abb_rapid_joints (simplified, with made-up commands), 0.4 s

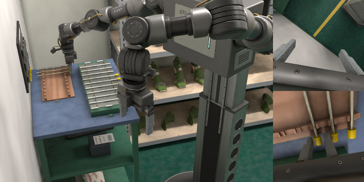R joints 39 65 -102 16 -40 44 -88, 235 -835 30, 0 0 -100, -45 -89 0, 27. L joints 121 14 -123 79 -72 34 151, 600 186 414, 0 0 -100, 0 100 0, 110. Torso joints 883. Base. Camera 1184 882 1105, -54 -64 -54, -75 66 -2
T_ROB_R: MoveAbsJ [38.7,64.6,-102.4,15.7,-40.3,44.5,-88.1], v10, fine, tool0;
T_ROB_R: g_MoveTo 27.4;
T_ROB_L: MoveAbsJ [121.2,14.0,-123.2,78.8,-71.8,34.4,151.4], v10, fine, tool0;
T_ROB_L: g_MoveTo 110.0;
Set_torso [882.9];
Set_base [0.0,0.0,0.0];

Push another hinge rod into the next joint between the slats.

T_ROB_R: MoveAbsJ [38.7,64.7,-102.1,15.8,-40.6,44.2,-88.4], v10, fine, tool0;
T_ROB_R: g_MoveTo 7.4;
Set_base [-0.1,0.0,0.0];
